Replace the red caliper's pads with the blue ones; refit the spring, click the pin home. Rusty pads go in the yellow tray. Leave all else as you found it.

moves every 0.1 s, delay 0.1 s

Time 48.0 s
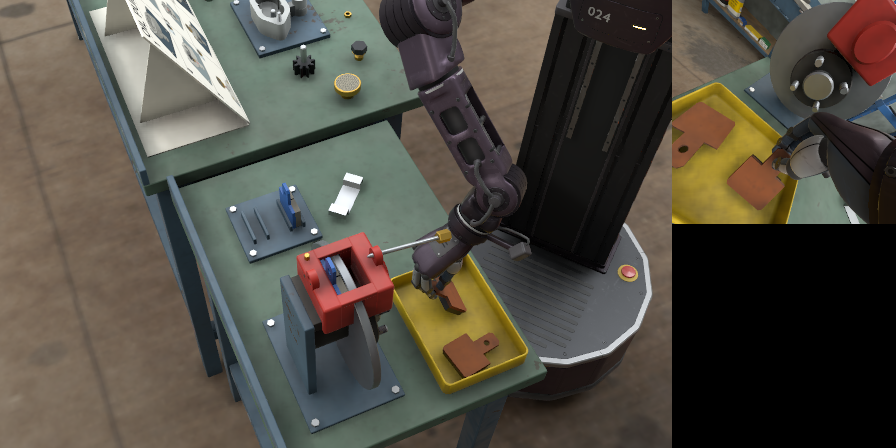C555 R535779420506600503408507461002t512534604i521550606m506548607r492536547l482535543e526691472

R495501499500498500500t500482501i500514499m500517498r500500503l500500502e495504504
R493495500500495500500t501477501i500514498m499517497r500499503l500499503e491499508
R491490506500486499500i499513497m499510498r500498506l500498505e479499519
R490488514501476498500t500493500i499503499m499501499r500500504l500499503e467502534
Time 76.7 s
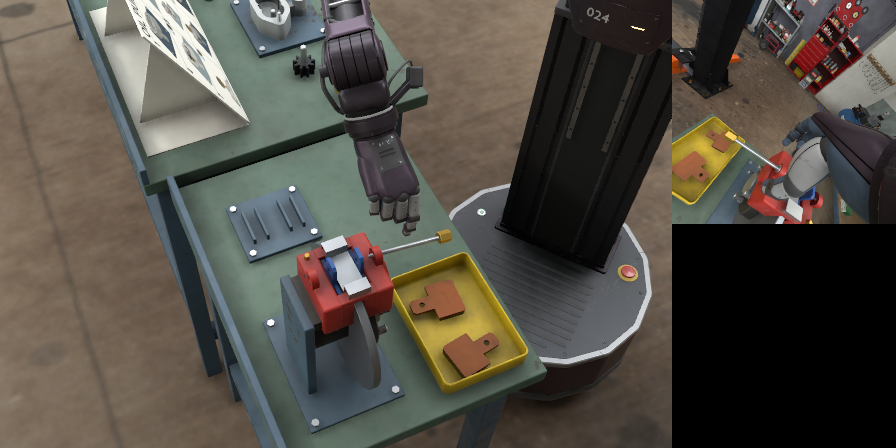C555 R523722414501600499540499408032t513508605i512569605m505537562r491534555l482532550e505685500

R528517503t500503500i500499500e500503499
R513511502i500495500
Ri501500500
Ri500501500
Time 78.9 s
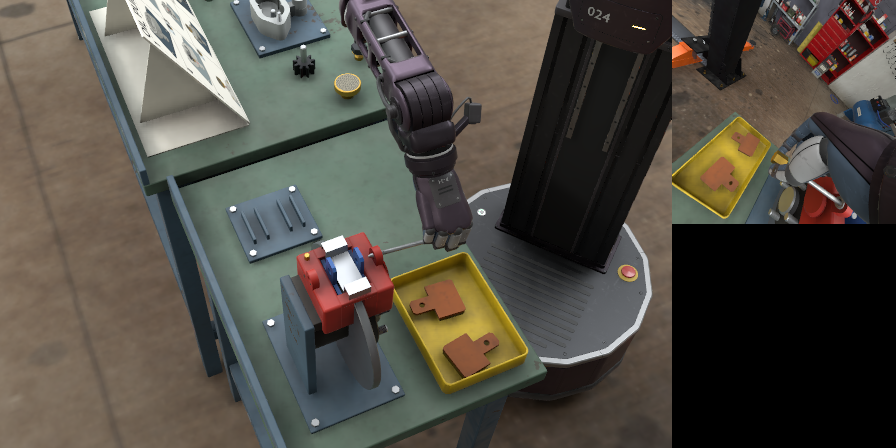C555 R534737415496599510539511409005t513527605i513552606m505537562r491534555l482532550e508688495

Rt500508497i501492497m500500499r500500499l501501499
Rt501512496i502489496m500500497r500500497l501500498
Rt501512496i502490496
Rt501512496i502489496m500500497l501500498
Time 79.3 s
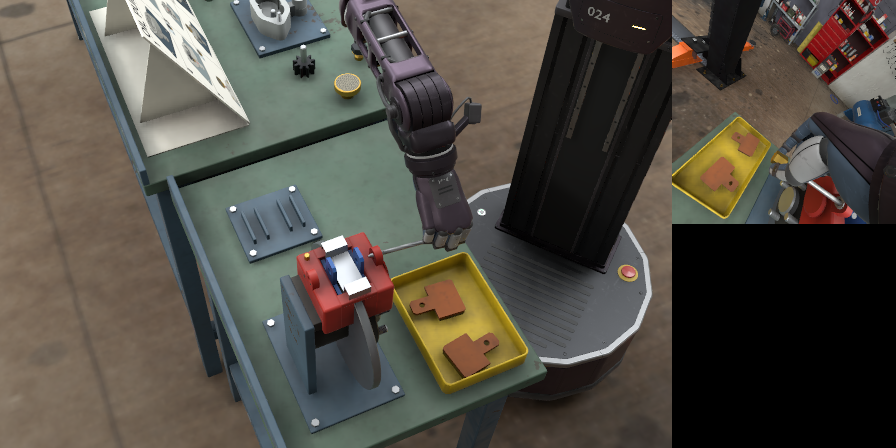C555 R534737414496599510539511409004t513527605i513550606m505537560r491534553l482533549e508688495

R502498501m500500497r500500498l501500498
R501494501r500500498
R501490500
R500489500m500500497r500500498l500500498
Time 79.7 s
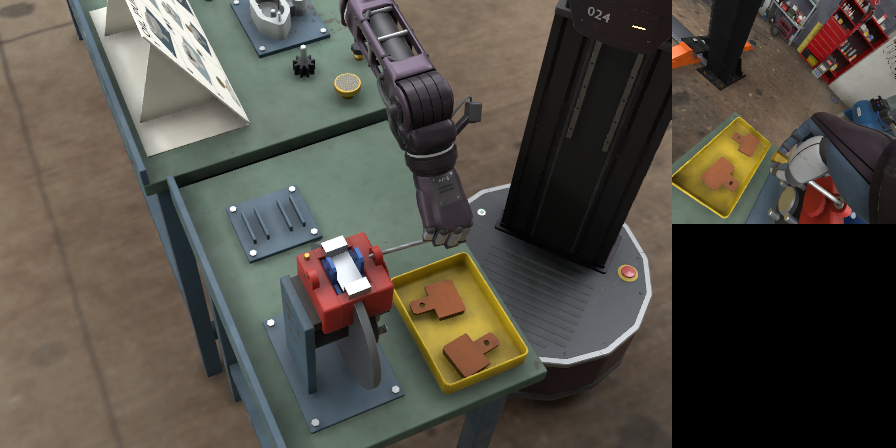C555 R534736415496599510539510409003t513528604i514550605m505537557r491534551l483533546e507687495

R499491499499500500500
R496494498498500499500
R493497498496500499500m500500498r500501498l500501499
R492499498496500498500
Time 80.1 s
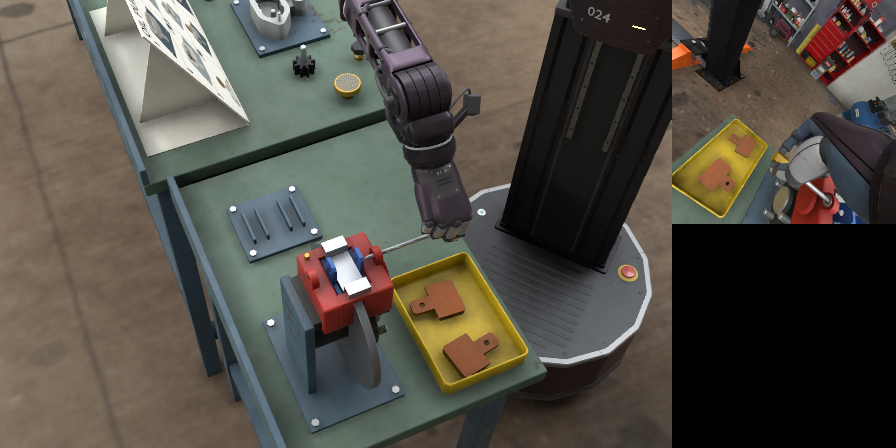C555 R533733414497600508540508409003t513528604i514550605m505537555r492534550l482533545e507687496

R493499498496500498500
R494499497496500499500
R494499497496500499500t501511497m500501499r500501499l500501499
R496499499
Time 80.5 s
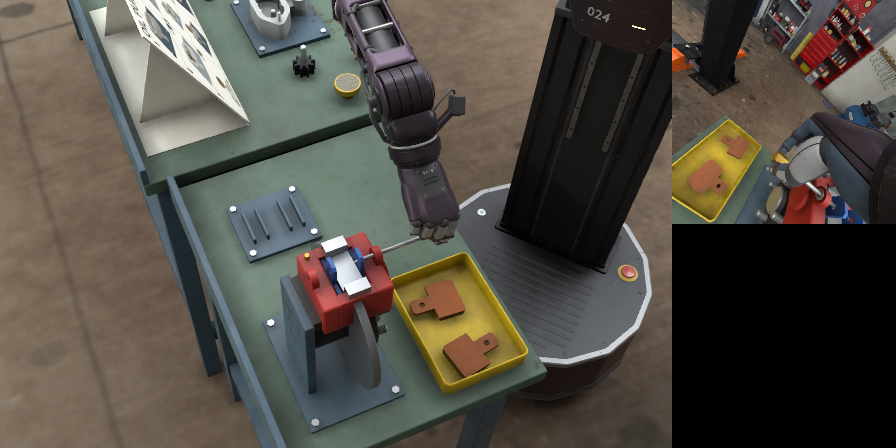C555 R529733412499600502540502408003t513528604i514550605m505537553r492535548l482534544e506689498

hold
hold
R501500500
hold
hold
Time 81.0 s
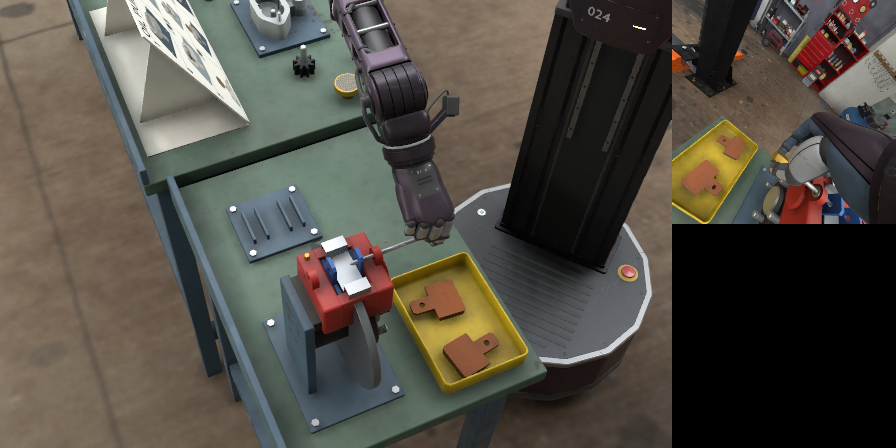C555 R528733412500600501540501408004t513527605i513551605m505538553r492535548l482535543e506689498

Rt500506498i500494498
Rt499500500i500499500
Rt500498500i500502500
Rt500496500i500504500
Rt500494500i500506500m500500502r500500501l500500501
Rm500499505r500500503l500499503
Rt500497500m500499504r500499503
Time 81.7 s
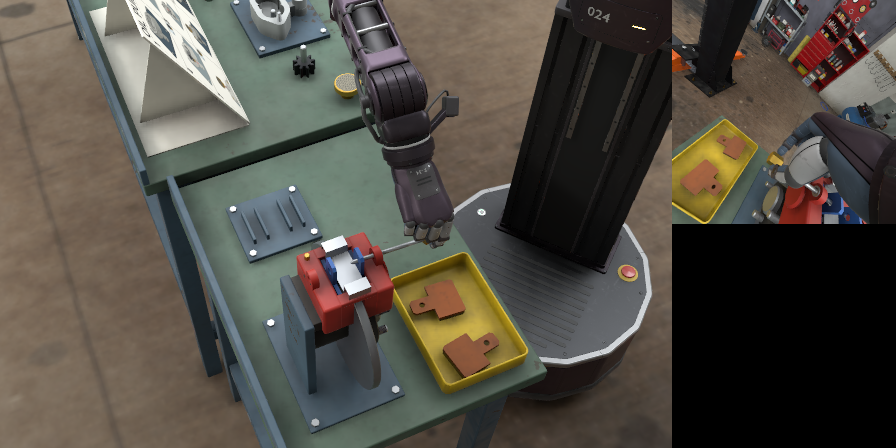C555 R528733412500600501540501408010t513524605i513554605m505538553r492535548l482535543e506689498

Ri499501500m500499506r500499506l501499505
Rm500499505r500499504
Rr500499504
R505500502m500500502r500500502
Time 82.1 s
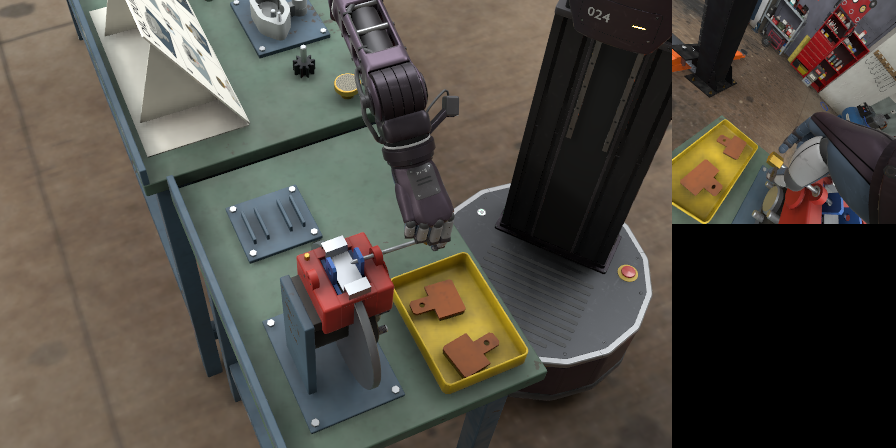C555 R528733412500600501540501408013t513521605i513557606m505536560r492534554l482533549e506689498

R511500505m500500502l500500501e499495503
R513501509r500500501
R510501512
R503501512m500501500
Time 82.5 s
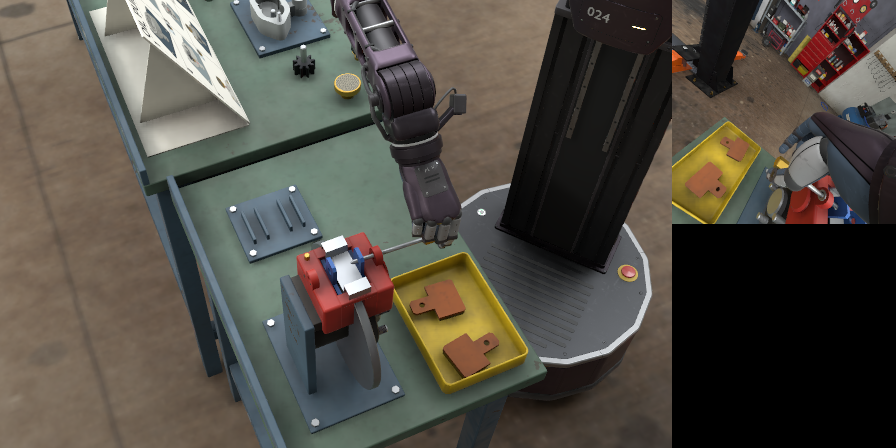C555 R532733415499600501540501408013t513521605i513557606m505536562r492534555l482533550e505688500

R496500510
R494500505
R494499501
R495497498
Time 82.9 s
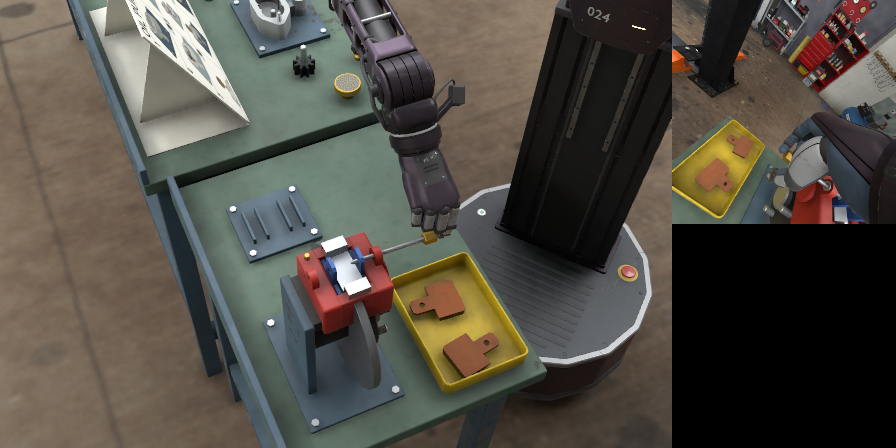C555 R530734418500600500540501408014t513521605i513557606m505537562r492534556l482533550e504688503

R494496497t500501500
R492497496
R488499495
R487500494
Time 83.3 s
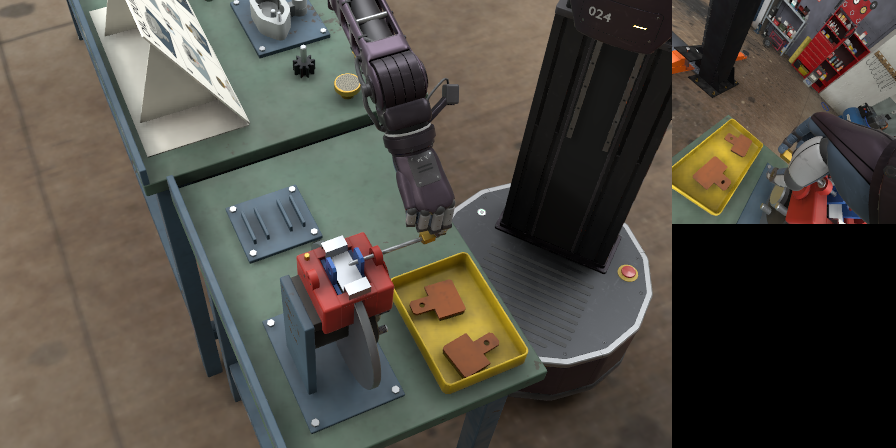C555 R528732417500600501540501408013t513522605i514557606m505537562r492534556l482533550e504689502

R486500494i498501499
R483500493i498501499
R480501491i496500499
R479502491
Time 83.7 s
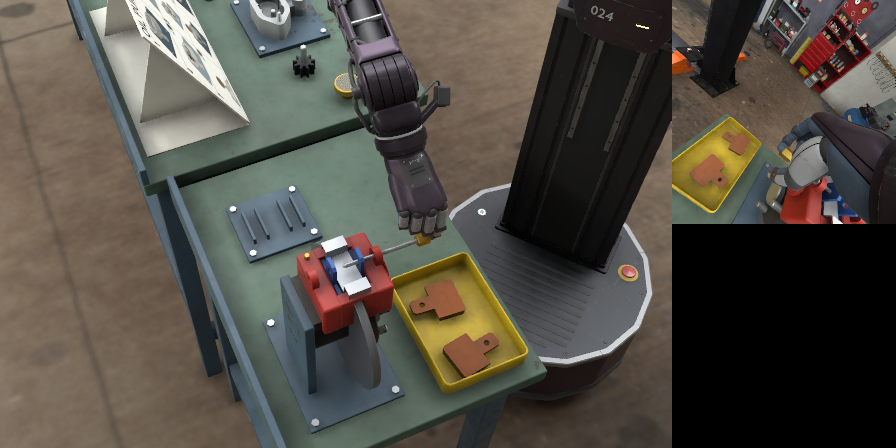C555 R526732416500600501541501409013t513522605i516558605m505537562r492534556l482533550e505689501

R482501492
R484500493i496500500
R484500493
R484500493i496500500
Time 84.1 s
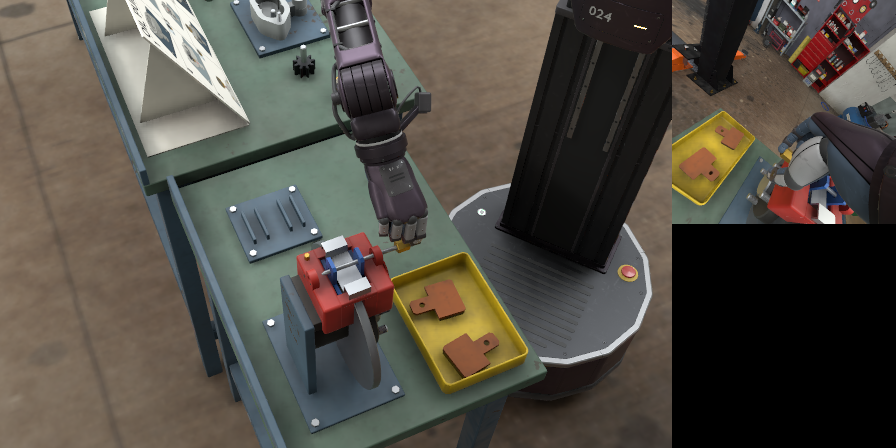C555 R519732413500600501541501409013t513522605i514557605m505537562r492534556l482533550e505690499

R484500493i495501500
R486501494
hold
hold
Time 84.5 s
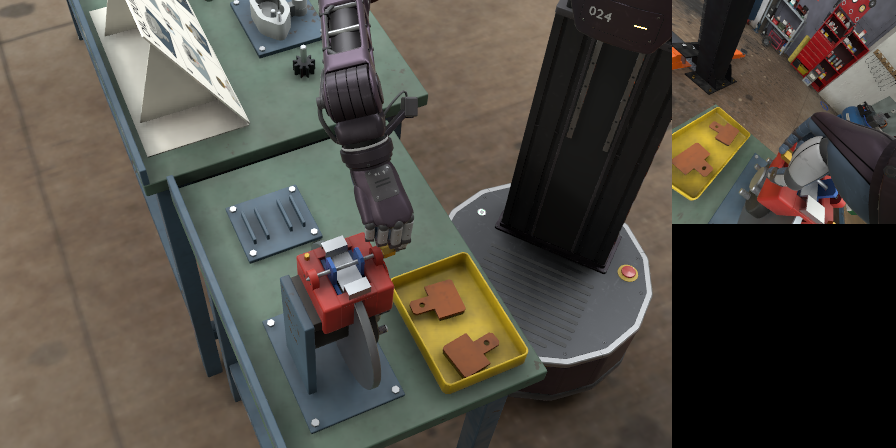C555 R515732411500600501541501409012t513522605i513556605m505537562r492534556l482533550e506691497

R503499502t500495500i496507500
R513494508t499483500i494522499e495492512
R524481515t499472499i493536495e494484516
R532467521t500472498i499527497e495478516
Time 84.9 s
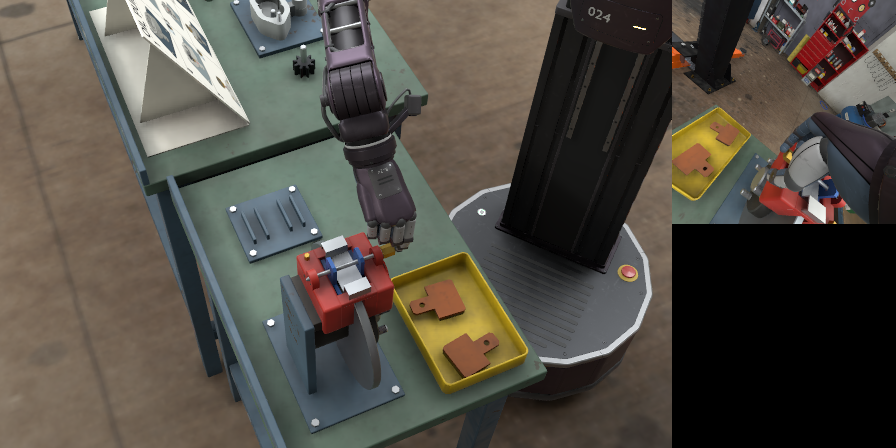C555 R517732413500600501540501408021t513517605i511564606m505537562r492534556l482533550e505690499

R535459524i502513498
R532458523i504501501
R525465518
R518475513
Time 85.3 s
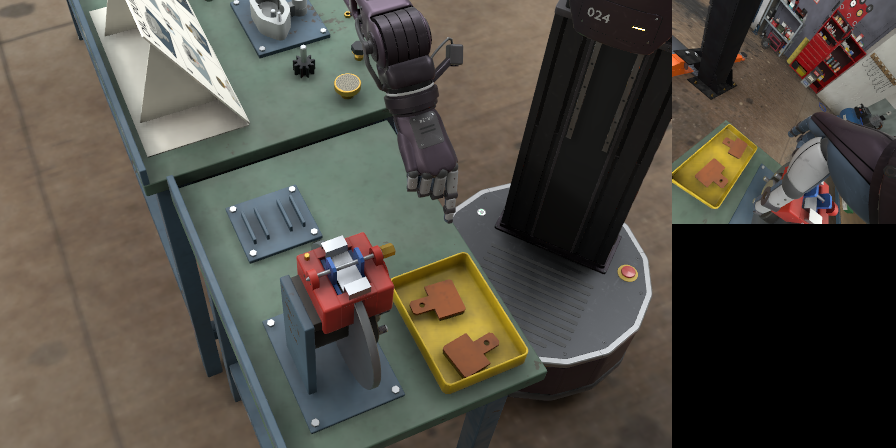C555 R531715422499600500540500408061t513490603i512590603m505537562r492534556l482533550e504679507

R511487508
R505495503
hold
hold
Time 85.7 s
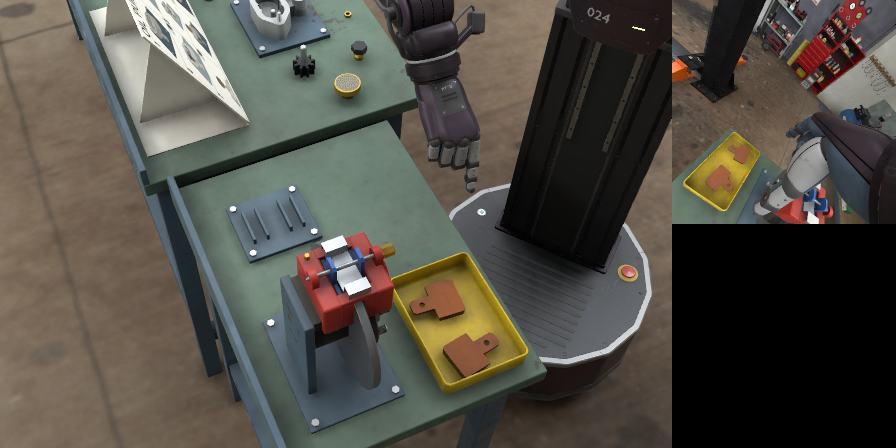C555 R535710425499600500539501408061t513489603i513588604m505537562r492534556l482533550e504677508

hold
hold
hold
hold
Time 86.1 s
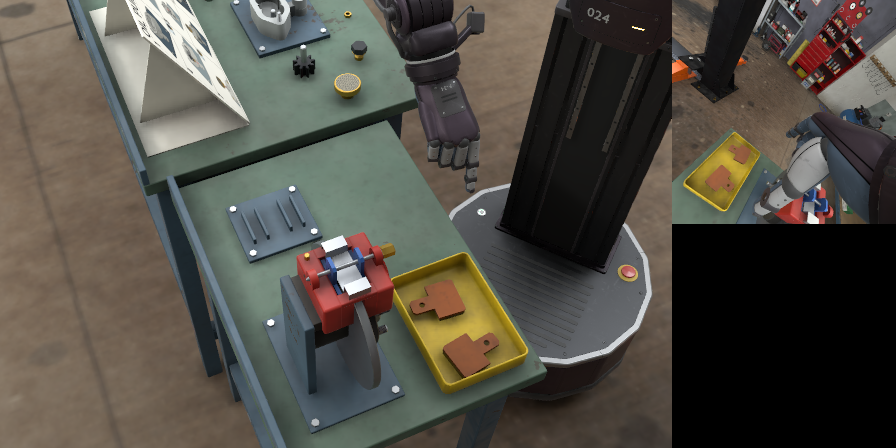C555 R534710425500600501540501408061t513489603i513588604m505537562r492534556l482533550e504677508

hold
hold
hold
hold
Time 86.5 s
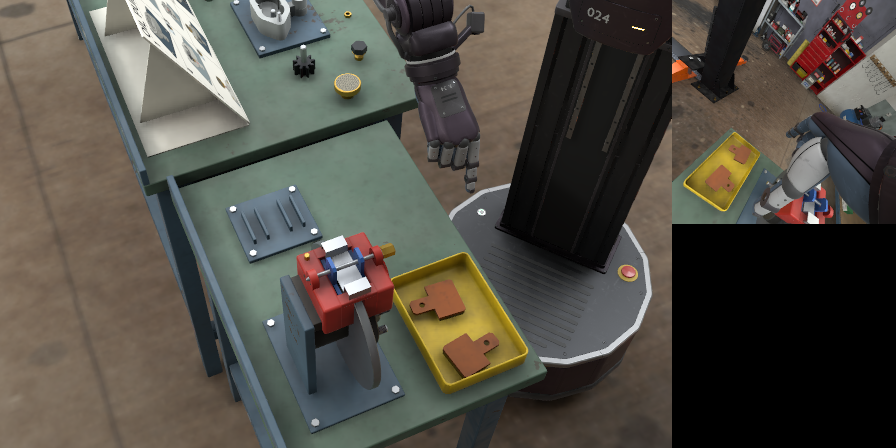C555 R534710425500600501540501408061t513489603i513588604m505537562r492534556l482533550e504677508

hold
hold
hold
hold
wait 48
done
